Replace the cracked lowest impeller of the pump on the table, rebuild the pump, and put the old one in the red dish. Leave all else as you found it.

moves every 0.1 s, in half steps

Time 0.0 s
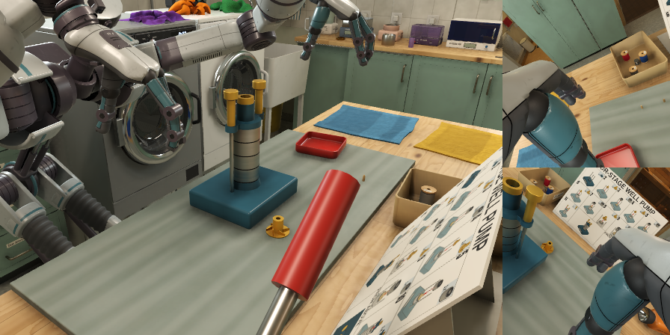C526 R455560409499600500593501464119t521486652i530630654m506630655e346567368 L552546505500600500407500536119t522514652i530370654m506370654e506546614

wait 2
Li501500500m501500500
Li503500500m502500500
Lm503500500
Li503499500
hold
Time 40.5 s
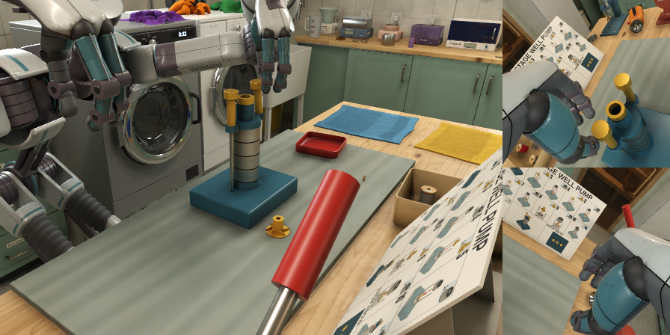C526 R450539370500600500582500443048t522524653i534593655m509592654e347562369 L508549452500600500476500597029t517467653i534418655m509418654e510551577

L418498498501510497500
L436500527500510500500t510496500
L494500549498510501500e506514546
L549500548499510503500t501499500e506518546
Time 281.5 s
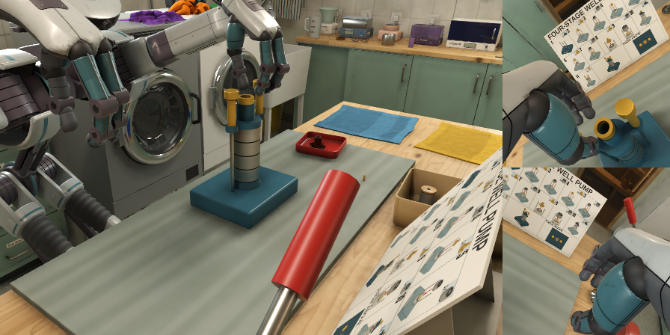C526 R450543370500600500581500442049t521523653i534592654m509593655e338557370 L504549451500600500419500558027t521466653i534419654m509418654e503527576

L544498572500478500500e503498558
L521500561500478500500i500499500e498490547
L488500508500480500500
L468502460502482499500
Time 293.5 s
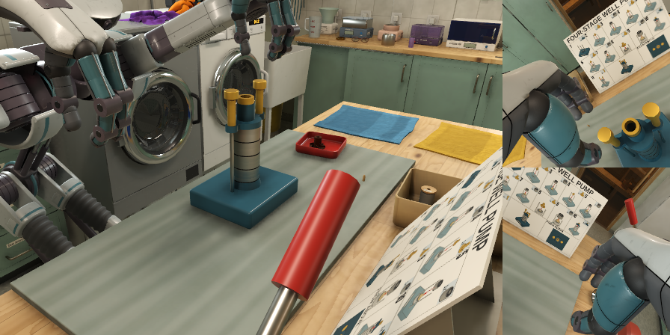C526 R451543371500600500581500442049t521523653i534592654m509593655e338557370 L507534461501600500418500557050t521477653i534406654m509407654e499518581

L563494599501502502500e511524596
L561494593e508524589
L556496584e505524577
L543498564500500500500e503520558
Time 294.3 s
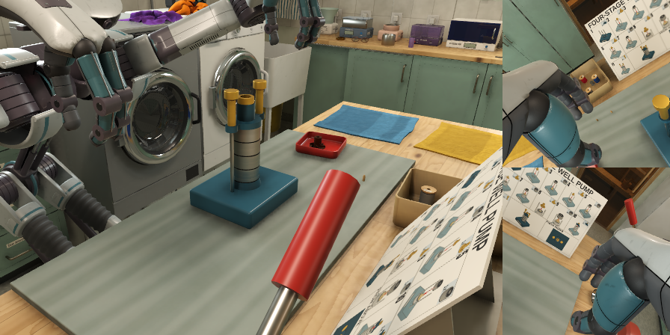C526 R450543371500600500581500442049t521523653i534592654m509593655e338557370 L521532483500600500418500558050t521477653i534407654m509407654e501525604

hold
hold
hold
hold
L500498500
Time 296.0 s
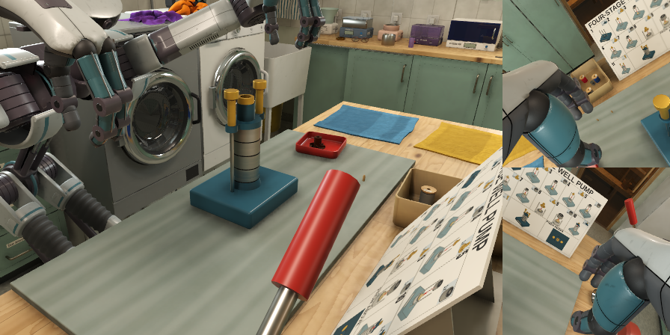C526 R450543371500600500581500442049t521523653i534592654m509593655e338557370 L521532483500600500418500558050t521477653i534407654m509407654e501525604

done
